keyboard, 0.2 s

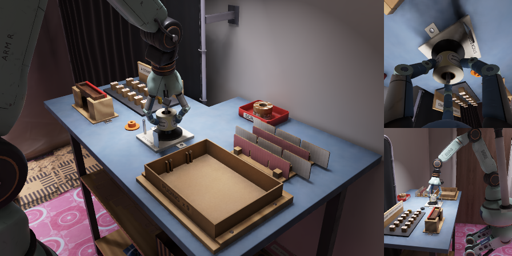R -84 410 849, -3 97 24, -92 -13 38, 52, tips 0 -34 146, 30 17 146, -29 17 146. Base. Camera 481, -1 47 88, 100 3 0

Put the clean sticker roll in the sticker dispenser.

> f5 x15
